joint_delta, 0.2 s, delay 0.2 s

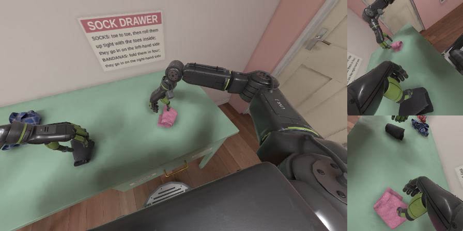R joints 79 36 -82 95 86 -67 -12, 487 -87 265, -7 -18 -98, 36 91 -19, 46, tips 15 16 124, 21 77 125, 4 77 125, -13 78 121, -28 80 109. L joints 29 68 -22 114 102 -79 -46, 378 274 296, 1 0 -100, -19 98 -1, 31, tips 15 -24 124, 21 -70 125, 4 -70 125, -12 -70 122, -28 -73 109. Torso joints 399. Base. Head -18 52. Camera 94 -22 723, 58 -19 -79, -31 -95 0

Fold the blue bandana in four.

R502502502502502496501501t500500500i500499500m500500500l500500500 L500500500500500500500501t500500500i500500500m500500500l500500500
